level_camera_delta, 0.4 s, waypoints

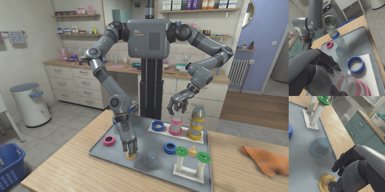R -62 496 464, 0 100 0, 39 0 -92, 23, tips 17 27 124, 25 67 125, 6 67 125, -13 40 67. L 178 395 628, 1 100 0, 99 -1 13, 44, tips 17 -14 124, 26 -74 125, 6 -75 125, -14 -43 57. Camera 550, 0 44 90, 100 0 0

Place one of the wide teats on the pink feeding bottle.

R501506501500500500485t499509500i499492500m500492500r500500500 L501509501500500500485t501491500i500506499m500502500r500501501
